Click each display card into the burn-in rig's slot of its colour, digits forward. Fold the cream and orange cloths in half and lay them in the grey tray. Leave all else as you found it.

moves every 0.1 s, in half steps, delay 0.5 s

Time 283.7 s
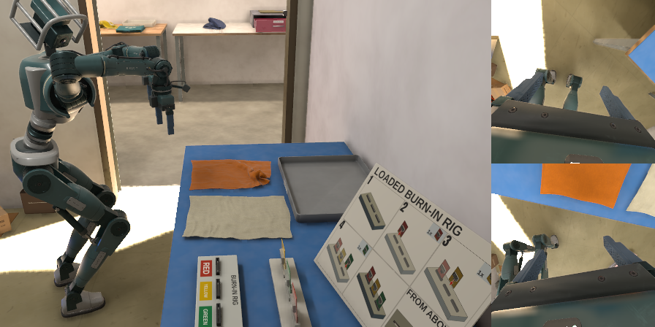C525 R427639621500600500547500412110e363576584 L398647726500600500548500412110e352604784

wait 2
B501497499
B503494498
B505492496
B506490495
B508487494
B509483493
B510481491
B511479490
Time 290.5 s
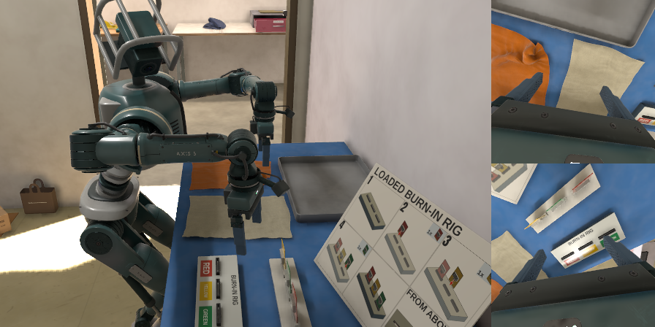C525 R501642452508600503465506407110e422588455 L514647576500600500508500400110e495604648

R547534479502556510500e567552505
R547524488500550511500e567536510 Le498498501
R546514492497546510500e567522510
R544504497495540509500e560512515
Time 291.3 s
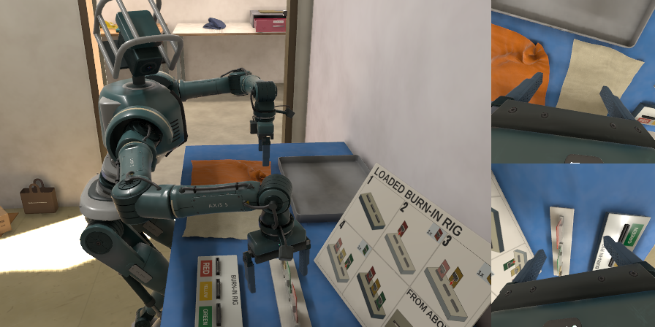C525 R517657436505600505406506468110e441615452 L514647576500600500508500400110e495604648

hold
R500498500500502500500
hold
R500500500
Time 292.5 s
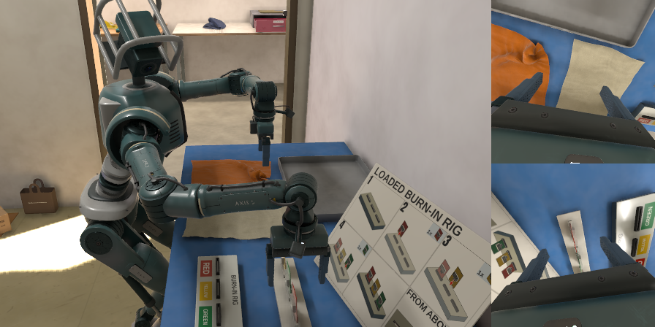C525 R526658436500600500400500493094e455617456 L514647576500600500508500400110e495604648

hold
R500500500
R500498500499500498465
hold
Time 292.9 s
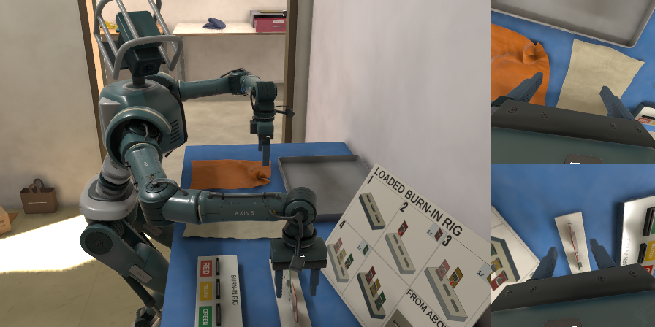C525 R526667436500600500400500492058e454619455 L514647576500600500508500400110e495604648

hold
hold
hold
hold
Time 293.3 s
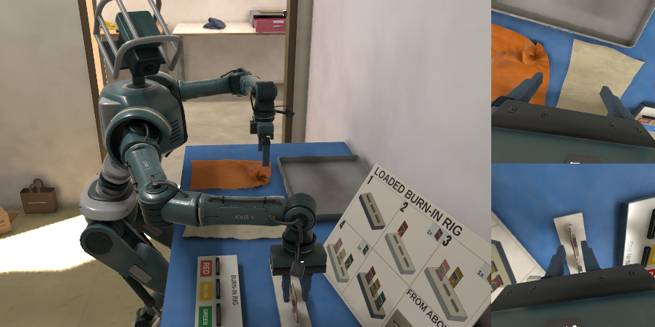C525 R526669436500600500400500492026e454620455 L514647576500600500508500400110e495604648

hold
hold
R497492499
R496480500
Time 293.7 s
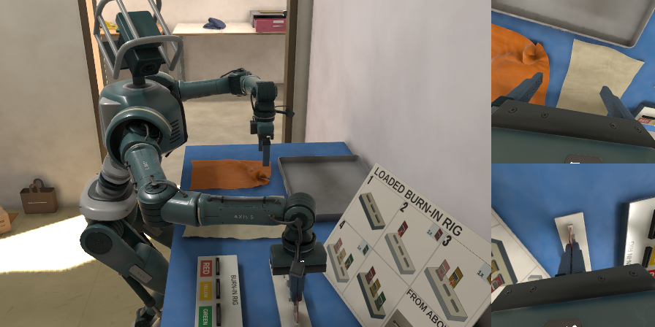C525 R526669436501600500400501492000e453620455 L514647576500600500508500400110e495604648

R488462498499500503500
R476450499
R458450508
R442460521
R434476544
R432488566
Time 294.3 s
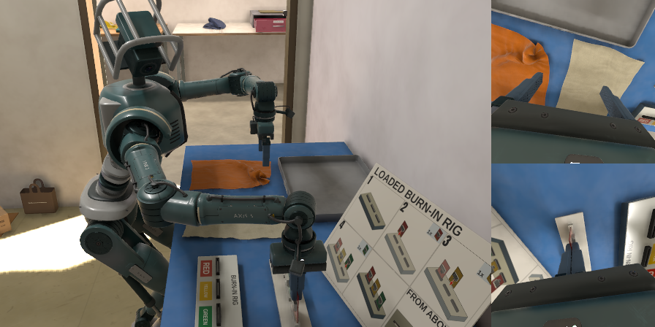C525 R526667436501600500400501492000e453619455 L514647576500600500508500400110e495604648

R435496584
R438498592
R439500596503502501500
R440502593e452488500
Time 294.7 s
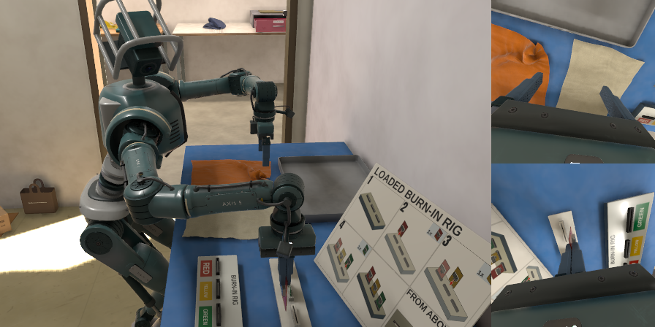C525 R518658438500600499400500492000e445616453 L514647576500600500508500400110e495604648

R439502589
R439502579
R434502557
R438504534
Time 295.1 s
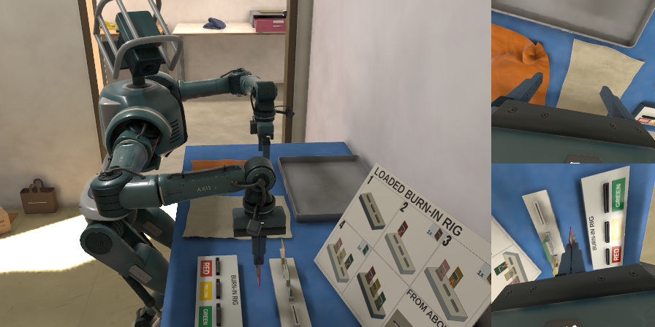C525 R504656454500600499400500492000e430610450 L514647576500600500508500400110e495604648

R452502515
R467502505
R483502500
hold
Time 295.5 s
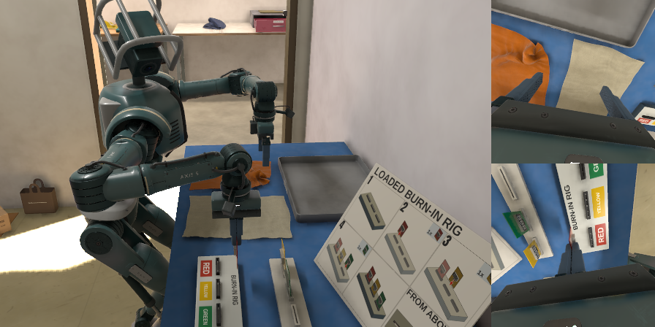C525 R492656471500600499400500493000e420607451 L514647576500600500508500400110e495604648

hold
hold
R502506499
R503512497500502500500
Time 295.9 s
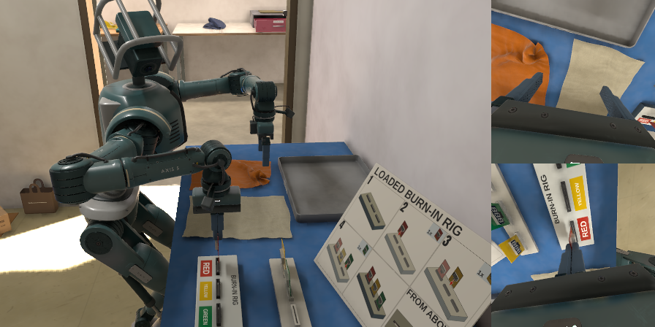C525 R481657476500600499400500493000e410604453 L514647576500600500508500400110e495604648

R505520496
R506522498
R502520499
R502516499
R500512500
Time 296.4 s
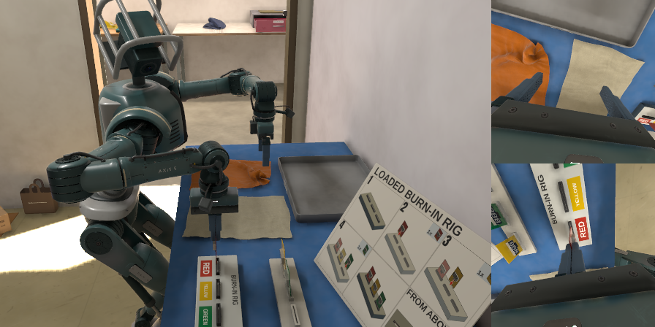C525 R481657476500600500400500493000e409604453 L514647576500600500508500400110e495604648

R500508500
R500506500
hold
hold
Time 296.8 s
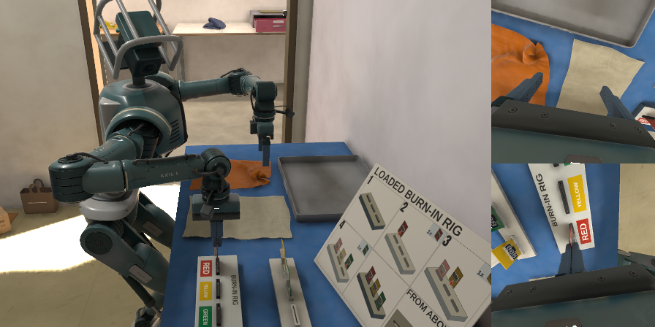C525 R482661475500600500400500494000e410604453 L514647576500600500508500400110e495604648

hold
R500506500
R500514500
R501518502
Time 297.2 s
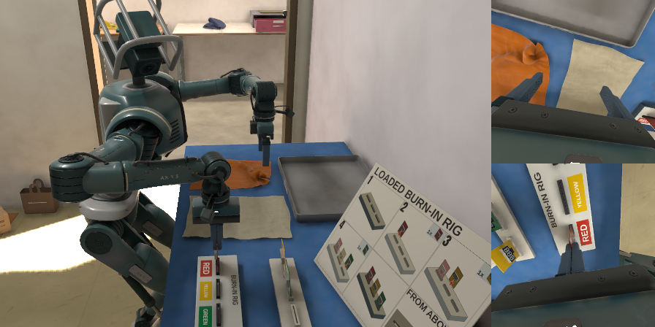C525 R481663475500600500400500494000e410604453 L514647576500600500508500400110e495604648

R503520501
R503522501
hold
hold
R500510500
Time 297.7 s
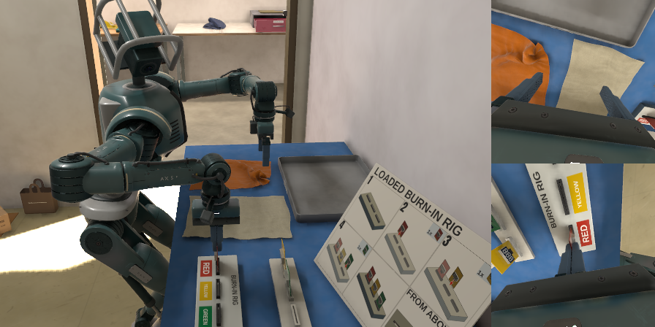C525 R481664475500600500400500494000e410603453 L514647576500600500508500400110e495604648

R500500500
R501498502
hold
hold
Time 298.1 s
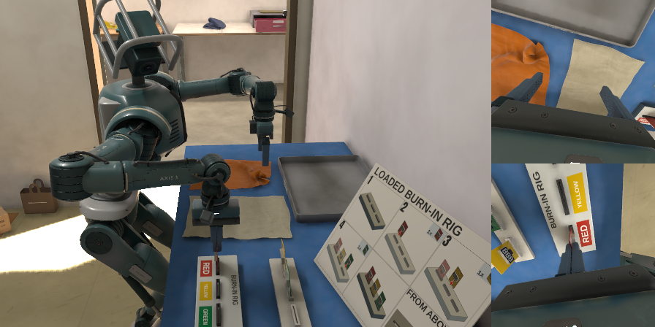C525 R481664475500600500400500494000e410603453 L514647576501600500508499400110e495604648

hold
R501498502500500500530
hold
R502500499
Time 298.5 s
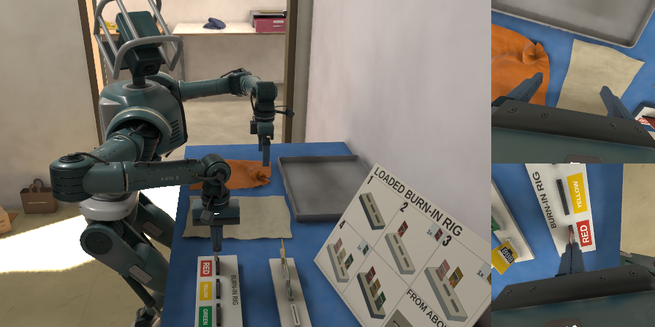C525 R481664475500600500400500494000e410603453 L514647576500600500508500400110e495604648

hold
hold
hold
hold
hold
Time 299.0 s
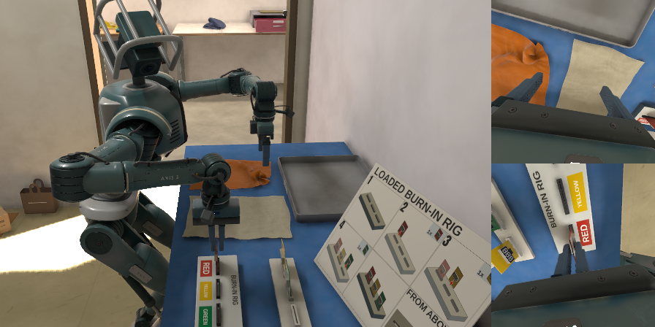C525 R481664475500600500400500494013e410603453 L514647576500600500508500400110e495604648

hold
R500492500
R500482500e497508499
R509466501
R525456503
R557468503
R586488504
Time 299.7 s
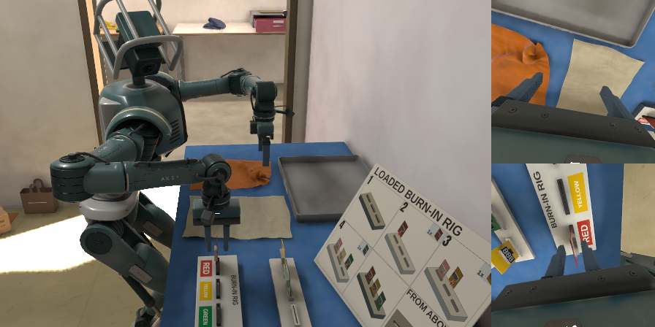C525 R482664475500600500400500494030e410603453 L514647576500600500508500400110e495604648

R606502507
R615508508
R617510507
R611510507
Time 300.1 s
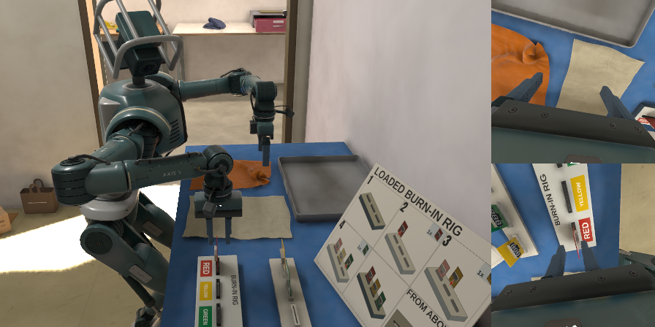C525 R484658475500600500400500494030e413605452 L514647576500600500508500400110e495604648

R588508505
R560504504
R530502501
R511500500
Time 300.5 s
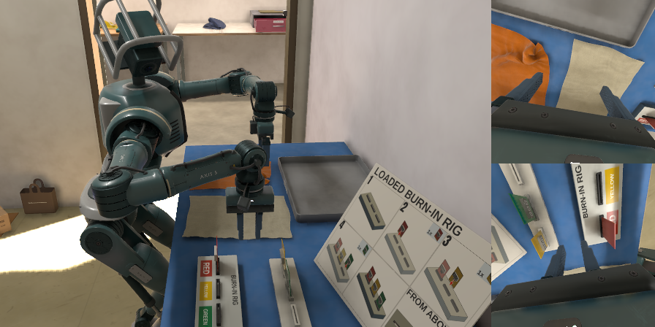C525 R504657477499600500400499494030e435612451 L514647576500600500508500400110e495604648

hold
hold
R498518501501498497500
R498536501
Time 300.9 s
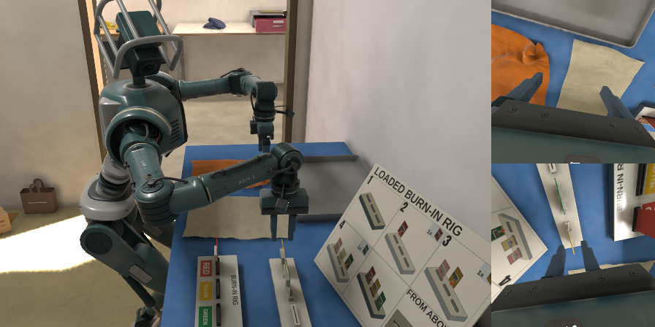C525 R523658478499600500400499494030e453619455 L514647576500600500508500400110e495604648

R498546501
R498544501
R498528501
hold
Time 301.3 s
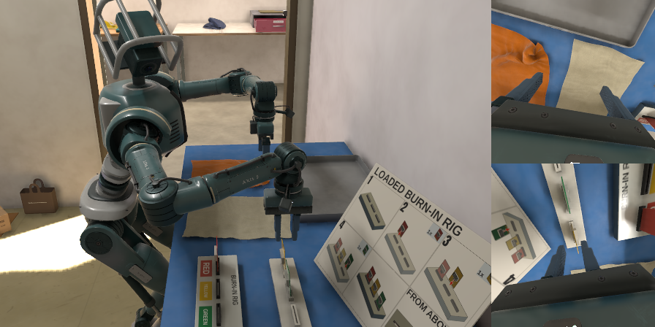C525 R524658478500600499400500494030e454619456 L514647576500600500508500400110e495604648

hold
R501500502500500500470
hold
R500500500
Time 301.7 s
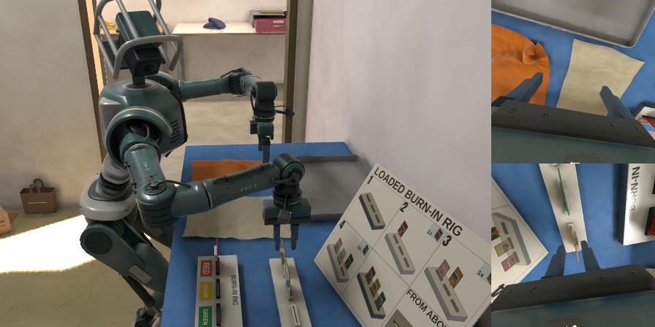C525 R524667478501600500400501493030e452620455 L514647576500600500508500400110e495604648

hold
hold
hold
hold
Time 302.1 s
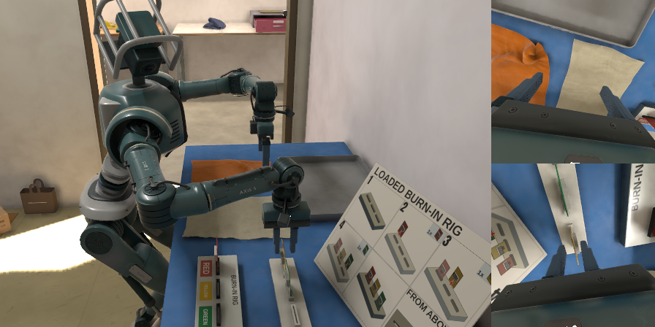C525 R524668478501600500400501493024e452620455 L514647576500600500508500400110e495604648

hold
R500490500
R500480500
R494466500
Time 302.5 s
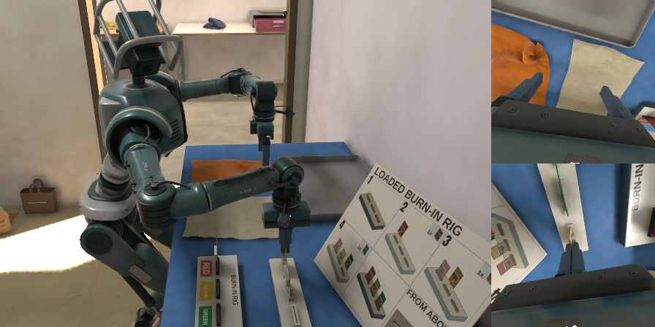C525 R524668478501600500400501493000e452620455 L514647576500600500508500400110e495604648

R484456498
R464456491
R446462483
R430474466
R424486451
R423494438
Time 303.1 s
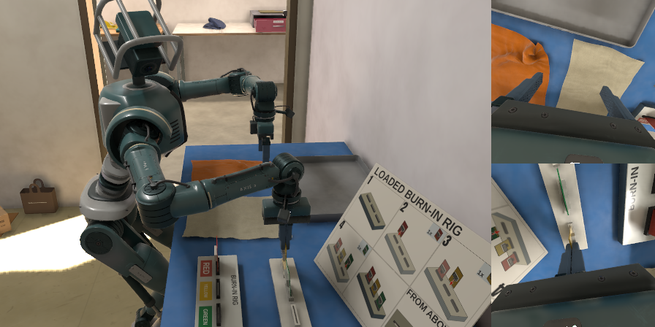C525 R523664478501600500400501493000e452620455 L514647576500600500508500400110e495604648

R426498433e409472494
R427500432498502501500e415472502
R429502442e421478506
R430502459e425472511
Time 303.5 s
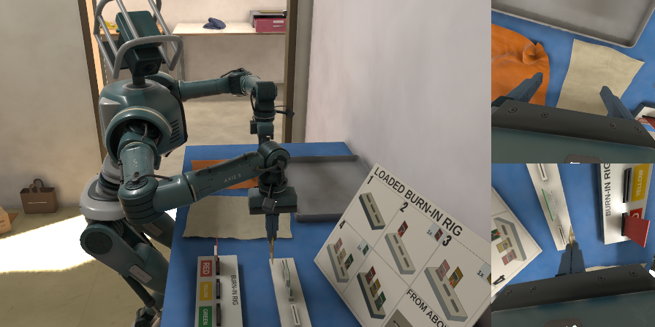C525 R513656474501600500400501493000e442615452 L514647576500600500508500400110e495604648

R438502475e436480513
R454502486
R470500495
R485500500
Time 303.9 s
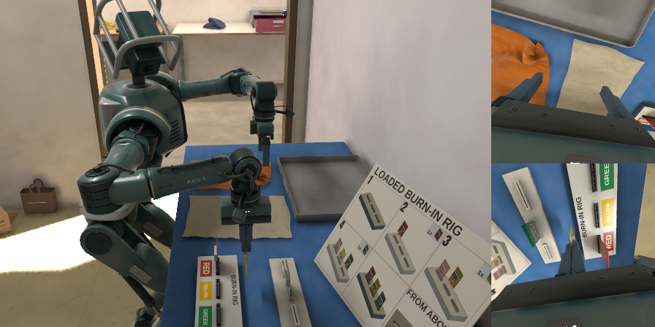C525 R497656461501600500400501493000e423608451 L514647576500600500508500400110e495604648

R496500500501500502500
hold
hold
R500506500
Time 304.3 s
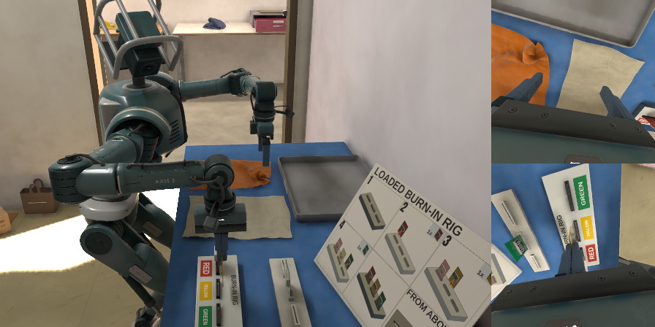C525 R485656455501600499400501494000e409604453 L514647576500600500508500400110e495604648

R500514500
R500520500
R500520500
R500518500
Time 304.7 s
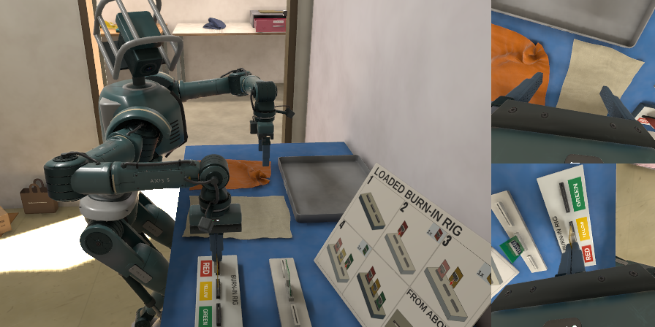C525 R483656454500600500400500494000e407603453 L514647576500600500508500400110e495604648

R501516502
R501512502
R500510500
hold
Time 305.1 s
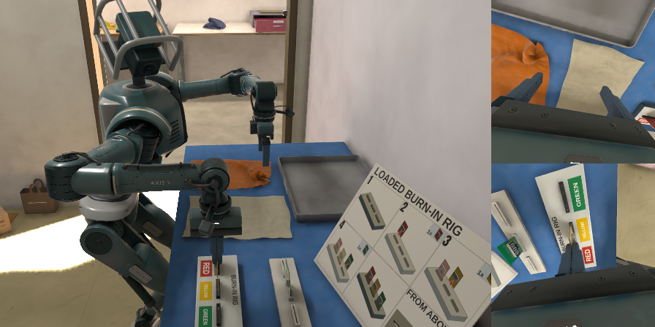C525 R483659454500600500400500494000e407603453 L514647576500600500508500400110e495604648

hold
hold
R500508500
R500516500
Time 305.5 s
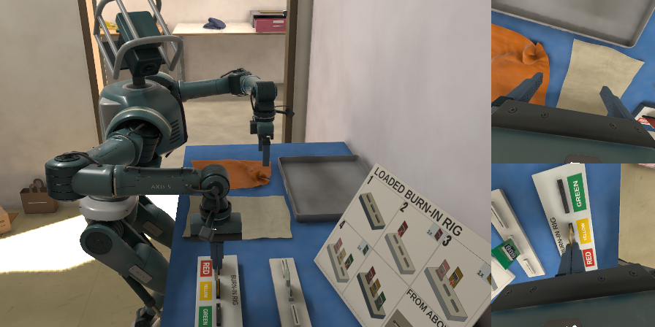C525 R483662455500600500400500494000e408603453 L514647576500600500508500400110e495604648

R500518500
R500522500
R500524500
hold
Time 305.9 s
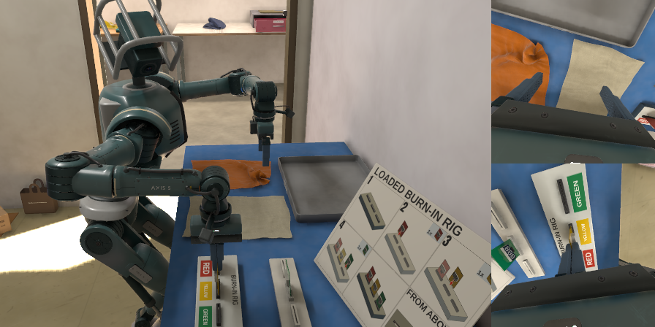C525 R483663455500600500400500494000e408603453 L514647576500600500508500400110e495604648

hold
R501510502
R501500502
R501498502
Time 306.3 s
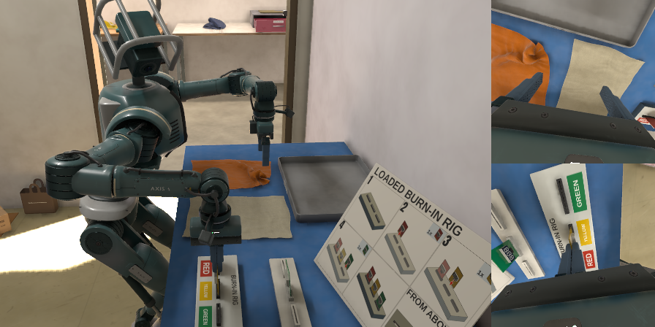C525 R483664454501600500400501494000e408603453 L514647576501600500508499400110e495604648

hold
hold
hold
R501498502497500499530
hold
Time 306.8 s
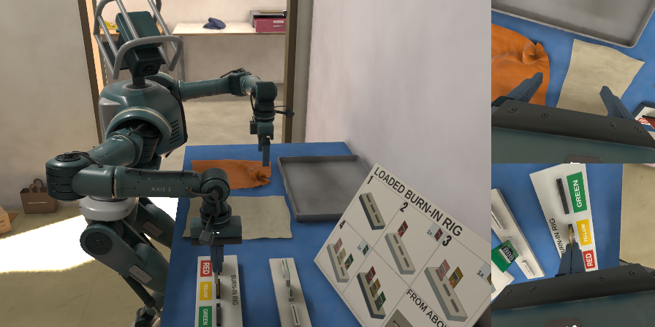C525 R483664454500600500400500494000e408603453 L514647576500600500508500400110e495604648

hold
hold
hold
hold
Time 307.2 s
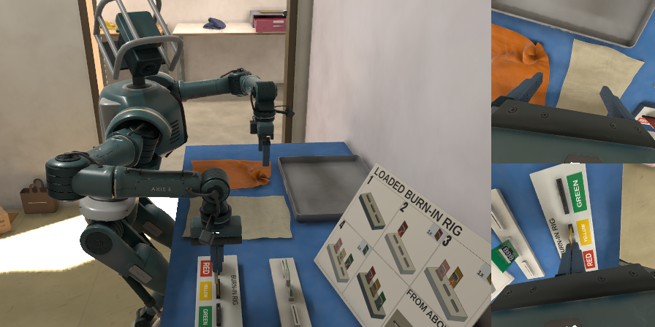C525 R483664454500600500400500494000e408603453 L514647576500600500508500400110e495604648

hold
hold
hold
R500498500
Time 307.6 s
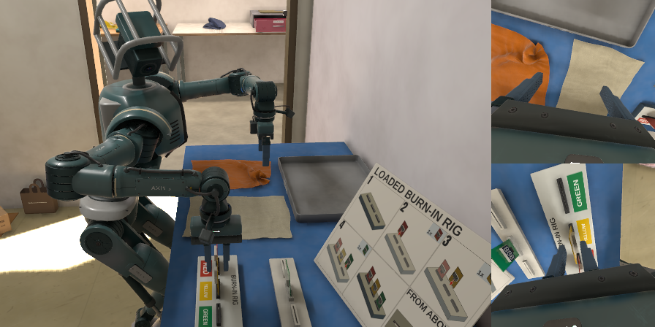C525 R483664455500600499400500494030e408603453 L514647576500600500508500400110e495604648

R500494500
R502478499
R506462500
R527462502
R551470503
R577488504
R595502505
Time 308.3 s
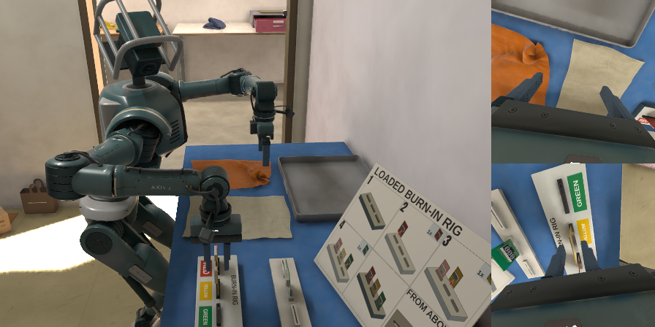C525 R483663455500600499400500494030e408603453 L514647576500600500508500400110e495604648

R602510506
R604512506502502499500
R600512507
R595510507
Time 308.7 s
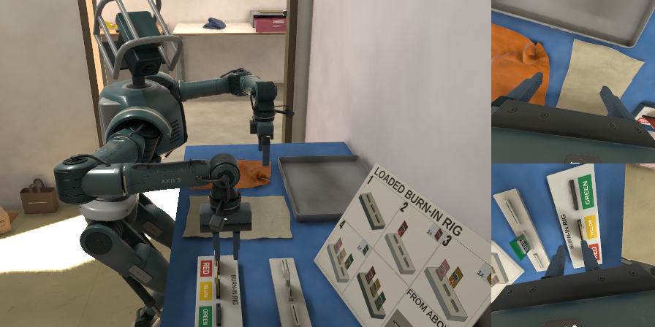C525 R490655455500600499400500494030e413604452 L514647576500600500508500400110e495604648

R573506505e576520517
R548504502e551508514
R523500499e522500506
hold
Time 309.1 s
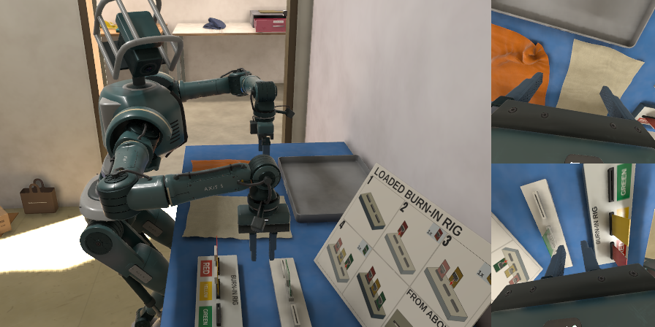C525 R511657456500600500400500495030e434612451 L514647576501600500508500400110e495604648

R502500499
hold
R500504500
R498520501
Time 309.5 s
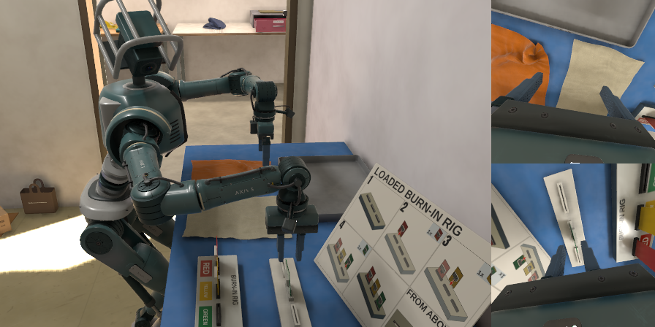C525 R525658457500600500400500495030e450618454 L514647576500600500508500400110e495604648

R498538501
R497548499
R500546500
R500528500
hold
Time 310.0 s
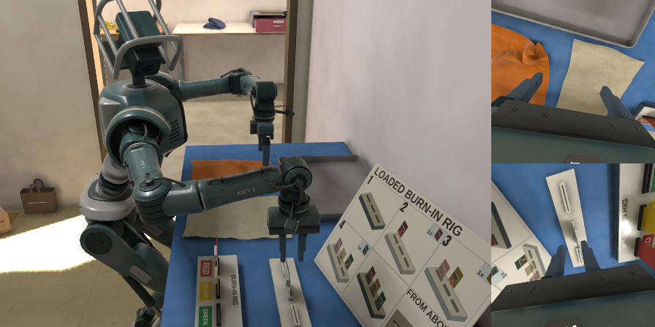C525 R525659457500600500400500495030e451618454 L514647576500600500508500400110e495604648

hold
R500498500500500500470
hold
R500500500
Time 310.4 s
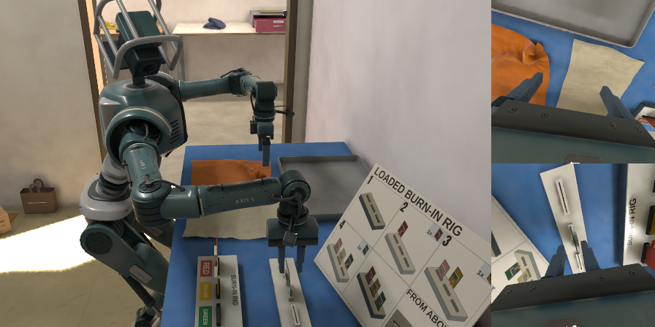C525 R525667457500600499400500495030e450619454 L514647576500600500508500400110e495604648

hold
hold
hold
hold
